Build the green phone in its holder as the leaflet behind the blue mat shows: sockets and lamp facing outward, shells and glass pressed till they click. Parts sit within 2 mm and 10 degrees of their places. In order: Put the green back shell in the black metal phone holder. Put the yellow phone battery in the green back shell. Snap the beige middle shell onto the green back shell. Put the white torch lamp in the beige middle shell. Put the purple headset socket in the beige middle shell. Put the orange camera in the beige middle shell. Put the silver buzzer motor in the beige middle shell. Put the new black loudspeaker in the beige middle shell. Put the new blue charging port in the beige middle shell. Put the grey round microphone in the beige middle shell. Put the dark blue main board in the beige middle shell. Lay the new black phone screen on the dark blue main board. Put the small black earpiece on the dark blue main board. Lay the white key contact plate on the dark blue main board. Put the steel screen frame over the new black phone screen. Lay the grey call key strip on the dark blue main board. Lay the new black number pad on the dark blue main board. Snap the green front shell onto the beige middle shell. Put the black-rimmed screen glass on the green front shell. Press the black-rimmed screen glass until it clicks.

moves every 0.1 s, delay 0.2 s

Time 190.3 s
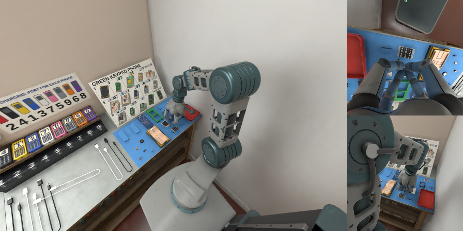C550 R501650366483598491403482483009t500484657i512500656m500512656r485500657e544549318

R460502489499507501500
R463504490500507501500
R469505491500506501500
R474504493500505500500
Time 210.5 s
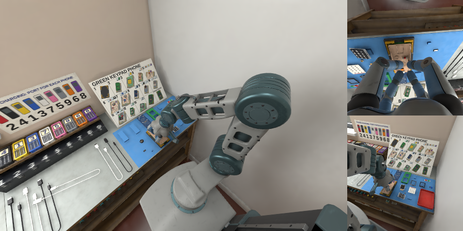C550 R482649343467592523406466502019t500481657i519500657m500519657r481500657e553547299

R500500500498503500500
R499500500496508499500
R498499501493514498500
R497500502490520497500t500498500i502500500m500503500r497500500
R497500503488526496500
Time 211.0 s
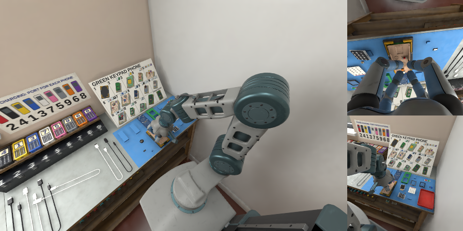C550 R481649343469592522406466508019t500481657i519500657m500519657r481500657e553547299

R496501503488530496500m500502500r498500500
R496502502489528495500
R497502501491524495500
R498502501494518497500
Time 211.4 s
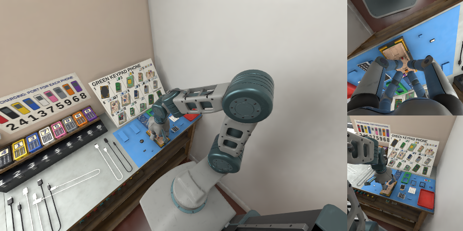C550 R480649344481597516415476546023t500479657i521500657m500521657r479500657e546548304

R499502501497512498500
hold
hold
R500500500500500500500
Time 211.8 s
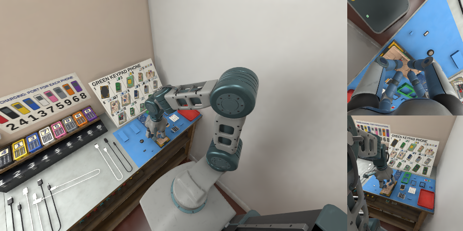C550 R480650344490599510430485570023t500479657i521500657m500521657r479500657e541549308

hold
hold
R500503500
R500506500
R500508500
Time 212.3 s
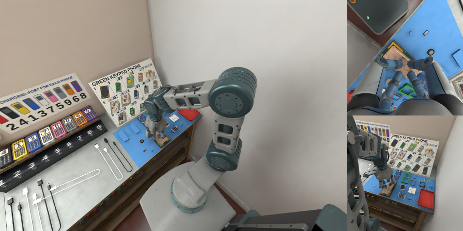C550 R480650345490599510431486571023t500479657i521500657m500521657r479500657e540549308

R500507500
R500505500
R499503500
R499501501
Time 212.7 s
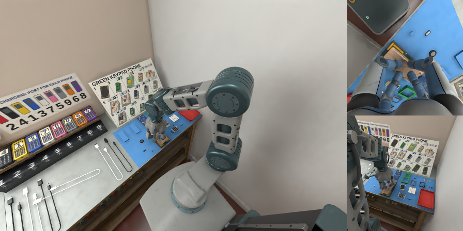C550 R480653345490599510431486571023t500479657i521500657m500521657r479500657e539549309

R498500502
hold
R499500501
R500499501
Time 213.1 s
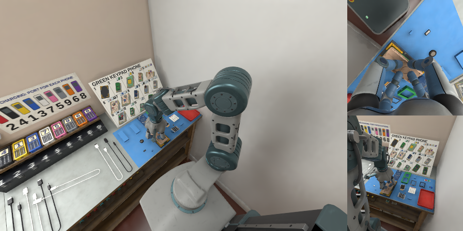C550 R479654345490599510431486571023t500479657i521500657m500521657r479500657e538549309

R500497500t500497500i503500500m500503500r497500500
R500494499
R500492499t500494500i506500500m500506500r494500500
R500491501t500494500i506500500m500506500r494500500
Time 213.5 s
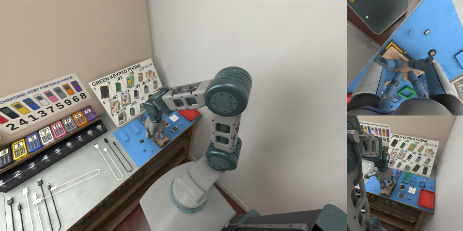C550 R479653345490599510431486571026t500477657i522500657m500522657r477500657e538549309

R500491501t500495500i506500500m500506500r494500500
R499492501t500496500i505500500m500505500r495500500
R499495501t500497500
R500498501
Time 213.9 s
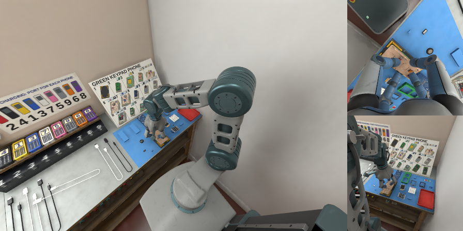C550 R479649345490599510431486571040t500470657i529500658m500530657r470500657e540549308

hold
hold
hold
R495499499500500499500t500505500i495500500m500495500r505500500
R488499499e490503502
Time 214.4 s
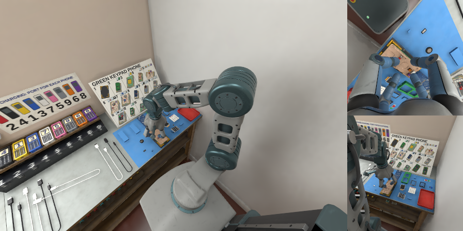C550 R479648345490599510431486571044t500468657i531500658m500531658r469500657e540549308

R479499498499500497500i495500500m500495500r505500500e481505506
R472500497499500496500t500502499i496500498m500496498r504500498
R466505498499500496500t500509496i486500494m500486494r514500494
R466511498500501496500t500503499i494500498m500494498r505500498
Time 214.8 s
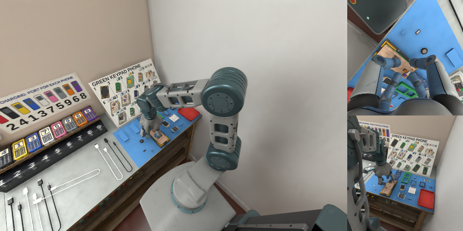C550 R471648345494599509430489571034t500473657i526500657m500526657r474500657e533551311

R472514498500501497500t500507497i488500495m500488495r512500495
R479516498500500497500t500510495i484500492m500484492r516500492
R488513499t500498501i503500502m500503502r497500502
R493509500t500493504i513500506m500512506r488500506
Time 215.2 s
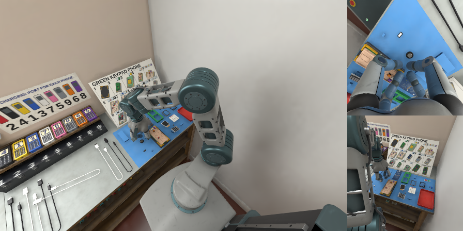C550 R460653344499600509430493572017t500480654i515500653m500516653r484500653e522553315

R498504500i514500506m500513506
hold
R500500499
hold
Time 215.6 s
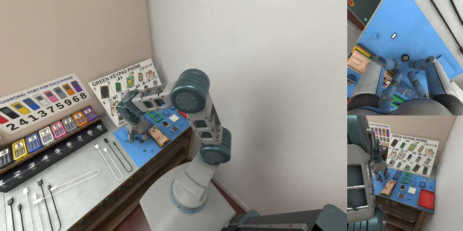C550 R458656344500600509430494571028t500476657i523500657m500523657r477500657e516555317

hold
R500502500
R500505500
R500508500
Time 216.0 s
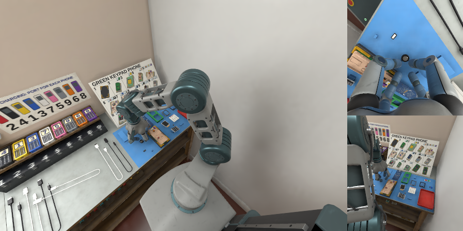C550 R458656344500600509430494571030t500476657i525500657m500524657r476500657e516555317

R499509500
R499507500
R500504500
hold
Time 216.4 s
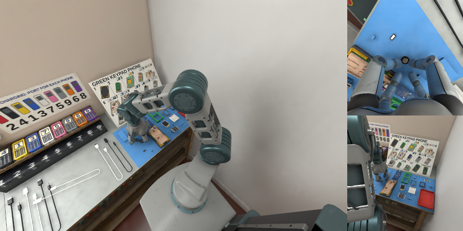C550 R457660343500600509430494571030t500476657i525500657m500524657r475500657e515556317

hold
Rt500504500i496500500m500495500r505500500
hold
Rt500504500i496500500r505500500
Rt500503500i496500500m500497500r503500500
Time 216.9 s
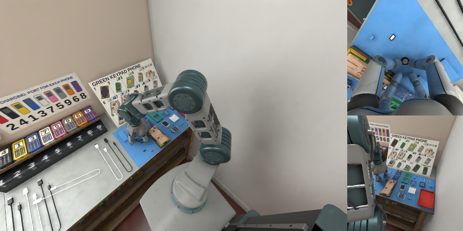C550 R457660343500600509430494571026t500477657i523500657m500523657r477500657e515556317

Rt500501500i498500499m500497499r503500499
Rt500501499m500498499
hold
hold
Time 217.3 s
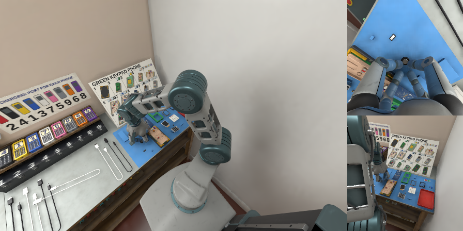C550 R457660343500600509430494571020t500479658i521500658m500519657r481500657e515556317

hold
R500499500
R500496500
R501492501
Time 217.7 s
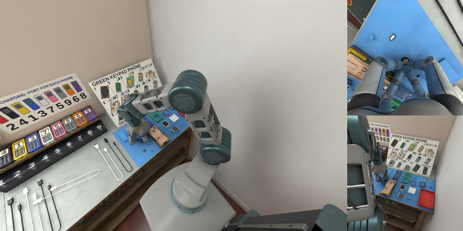C550 R457660343500600509430494571019t500479657i522500657m500518656r482500657e515556317

R504488503
R511485506
R519484509
R528487513
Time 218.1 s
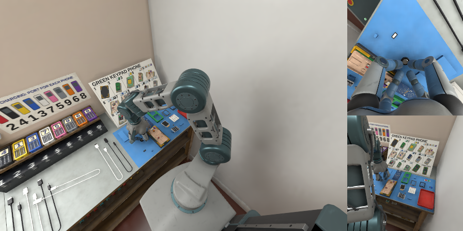C550 R459656344500600509430493571019t500479657i522500657m500518656r482500657e516555317

R534491516
R533497516
R528501514
R520503510
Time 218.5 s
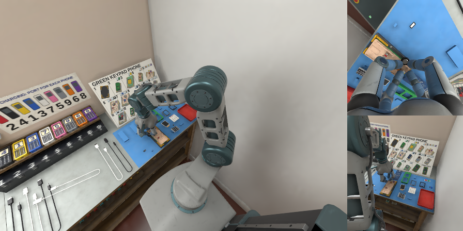C550 R471651350499600509430493571019t500479657i522500657m500518656r482500657e526552316

R512503506
R505502503
R501501501500500499500
R500500500
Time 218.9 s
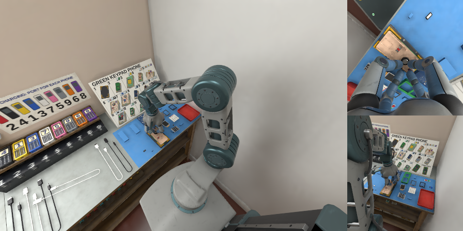C550 R478653354500600509430494571019t500479657i522500657m500518656r482500657e531551315

hold
hold
R500501500
R500503500
R500505500
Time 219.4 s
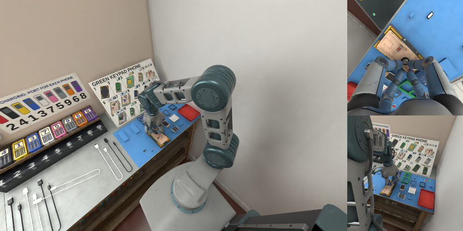C550 R478653354500600509430494571019t500479657i522500657m500518656r482500657e531551315

R500505500
R500504500
hold
R500501500
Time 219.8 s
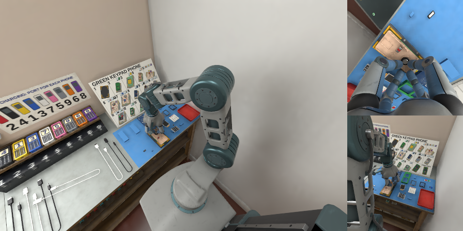C550 R478654354501600509430494571019t500479657i522500657m500518656r482500657e530552316

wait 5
Rt500501500i499500499m500502500r498500500
Rt500498501i501500500m500504501r496500501
Rt500497500i502500500m500506501r494500501
Rt500497500i502500501
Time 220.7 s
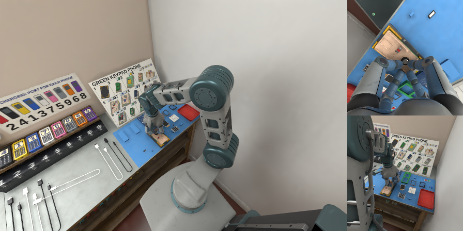C550 R478655354501600509430494571020t500479657i522500657m500518656r482500657e530552316

hold
hold
hold
R501499500
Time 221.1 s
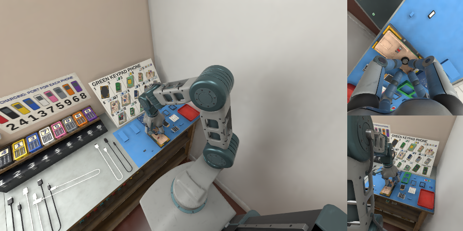C550 R478655354500600509430494571029t500476657i524500658m500524657r476500658e530552316

R501498500
R500496500
R500493500
R500490500
R500491500
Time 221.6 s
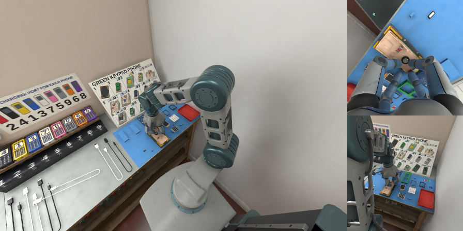C550 R478653354501600509430494571029t500476657i524500658m500524657r476500658e531551315

R500494500
R499497500
hold
hold
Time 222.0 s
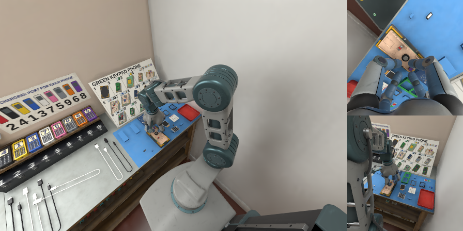C550 R478650354500600509430494571029t500476657i524500658m500524657r476500658e532551315

hold
hold
R499500502 B498500500
R497500504 B495500500
R496500506 B493500501
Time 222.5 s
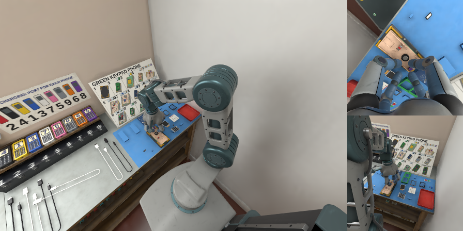C550 R478650354501600509430494571029t500476657i524500658m500524657r476500658e532551315

R495500507 B491500502
R493500509 B490500502
R492499510e493506504 B488500502
R491500511 B486500502
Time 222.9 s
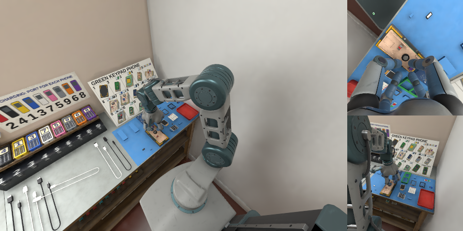C550 R476650357501600509430494571029t500476657i524500658m500524657r476500658e529551317

R492500511 B485500502
R491500513 B485500502
R491500514 B485500501
R492500513 B485500501
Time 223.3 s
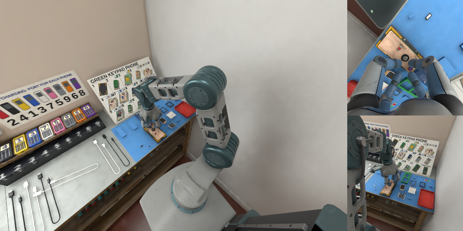C550 R473650362501600508430494571029t500476657i524500658m500524657r476500658e526554320

R492500512 B485500501
R492500511 B486500501
R493500511 B487500501
R493500510 B489500501
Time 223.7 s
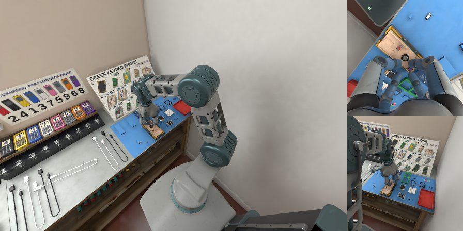C550 R469650368501600509430494571029t500476657i524500658m500524657r476500658e521556324

R495500508 B490500500
R496500507 B492500500
R497500505 B495500499
R499500503 B497500499
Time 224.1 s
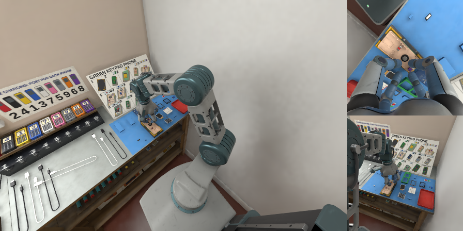C550 R467650371501600509430494571029t500476657i524500658m500524657r476500658e519557326

hold
hold
hold
R502499505501502499500t500503500i496500500m500497500r504500500 B500500500
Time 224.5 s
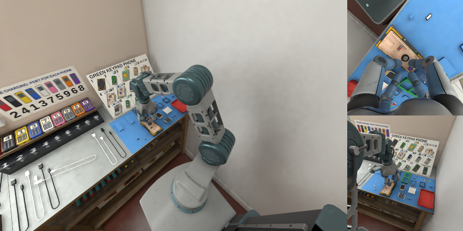C550 R466650372500600509430494571029t500476657i524500658m500524657r476500658e518557327

R506498510502504498500t500504500i495500500m500495500r505500500
R510497519503507497500t500504500
R515496527504510496500t500505498i490500496m500491496r509500496
R519496535506512494500t500501500i498500500m500499500r501500500
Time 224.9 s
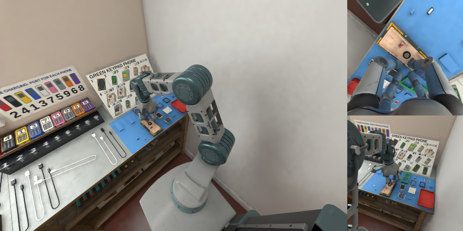C550 R468650375503599511433494574023t500479657i520500658m500521657r480500658e518557327

R521496540508514493500i501500500
R522496542509515494500t500499501
R523497542510515494500
R523498542510515494500
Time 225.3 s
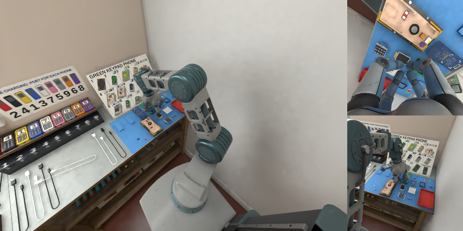C550 R476648391513598518447492585018t500481657i517500657m500518657r482500657e515559331

R523500542511515494500
R523502542511514494500
R522503542512514495500e486518520
R521505541512513496500
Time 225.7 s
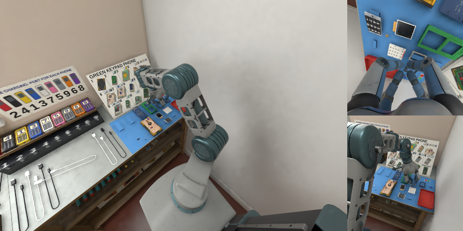C550 R487647411527592528468482593019t500481657i519500657m500519657r482500657e508563341

R521508538511512496500
R519510535511511496500
R517512532510510497500
R515512527509508498500
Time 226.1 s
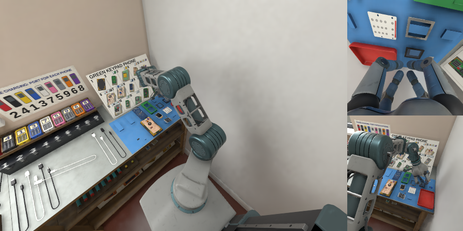C550 R496650427537586535484469594019t500481657i519500657m500519657r482500657e503571350

R512511523508506498500
R508508516506504498500
R505505510504503499500
R502502505
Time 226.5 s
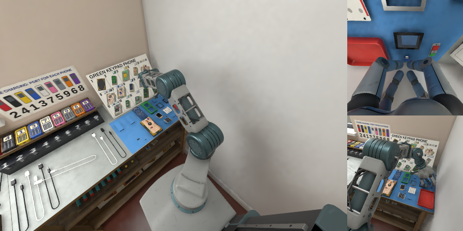C550 R501654437543581539492460591019t500481657i519500657m500519657r482500657e501576355

hold
hold
hold
R500502500
R500505500
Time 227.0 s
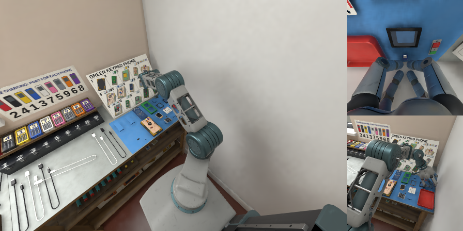C550 R502655438544580541493458590019t500481657i519500657m500519657r482500657e500578357

R500508500
R500509500
R500507500
R500504500
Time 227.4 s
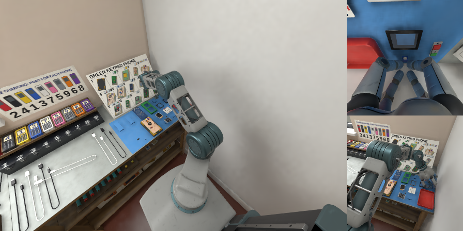C550 R502657439544580541493458590019t500481657i519500657m500519657r482500657e500579357

R500502500
hold
hold
Rt500504500i495500500m500495500r505500500
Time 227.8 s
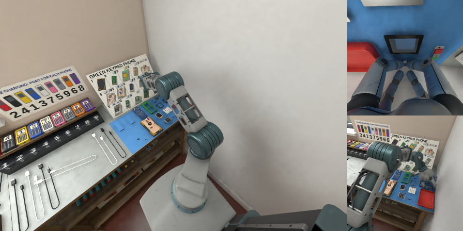C550 R502659439544580541493458590019t500481657i519500657m500519657r482500657e500580357

hold
Rt500505500r505500500
Rt500501500i499500500m500499500r501500500
Rt500502499i497500498m500497498r503500498
Rm500498499
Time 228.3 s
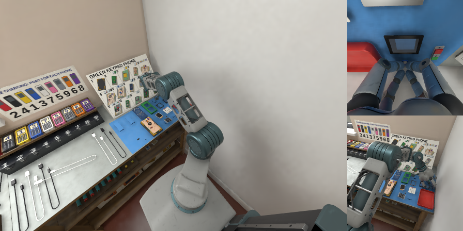C550 R502659439544580541493458590011t500485658i515500658m500514657r486500658e500580357

Rm500498499
Ri497500499
Rr501500500
hold
R500498500
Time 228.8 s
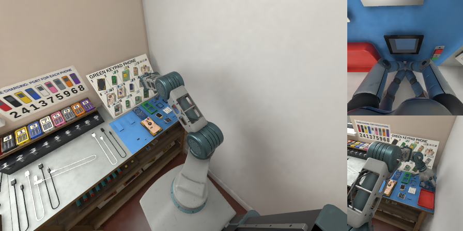C550 R502659439544580541493458590009t500485657i515500657m500513656r488500656e500580357

R499496498
R498492492499496501500
R496489484497492501500
R493486475494487502500
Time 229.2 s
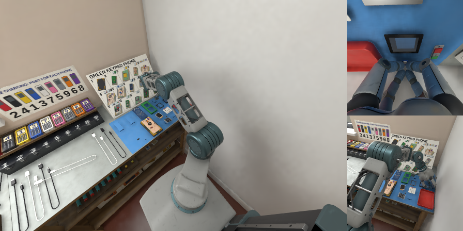C550 R502659438544580541493458590009t500485657i515500657m500513656r488500656e500579357

R489485467493482503500
R489486460493479504500
R489487457493477504500e534476463
R488490456493476503500
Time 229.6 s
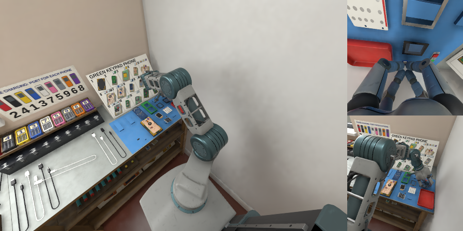C550 R498653426532584543474464590009t500485657i515500657m500513656r488500656e511566343

R488493456494476503500
R487496456496475504500
R487497457497475504500
R487498456498475504500
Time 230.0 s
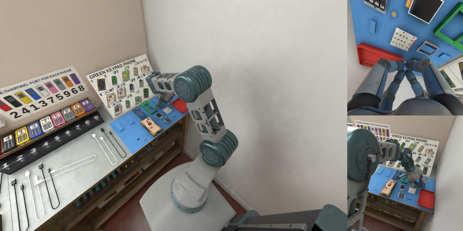C550 R493649410516588544449469580009t500485657i515500657m500513656r488500656e521560332

R487500456499475503500
R487502456501475503500
R487502457502476504500
R488503458503477504500
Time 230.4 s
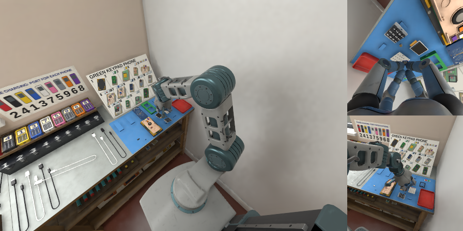C550 R488649392495589544425467557009t500485657i515500657m500513656r488500656e533553318

R488503460505478503500
R489504462506479503500
R490505464506480503500
R491505469505483502500
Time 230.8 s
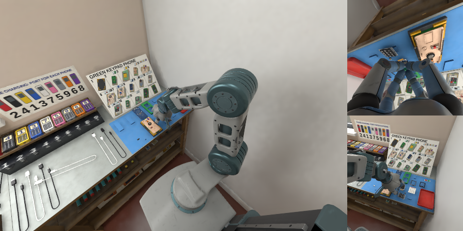C550 R482650374476586545412461527009t500485657i515500657m500513656r488500656e541550308

R492504474505486502500
R494503481504490501500
R497502488502493501500
R498501495
